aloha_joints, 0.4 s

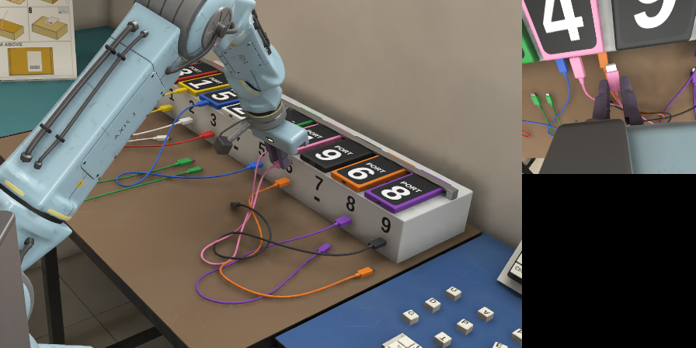R joints 49 43 26 89 -51 43 33, 582 -356 94, 23 -25 -94, -73 -68 0, 14. Torso joints 458. Base. Camera -579 -297 679, 88 -3 -47, 0 -100 6
[0.854, 0.755, 0.451, 1.553, -0.881, 0.745, 0.572, 0.20, 0.458, 0.000, 0.000, 0.000]

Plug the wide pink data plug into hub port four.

[0.680, 0.781, 0.419, 1.399, -0.884, 0.902, 0.613, 0.00, 0.458, 0.000, 0.000, 0.000]
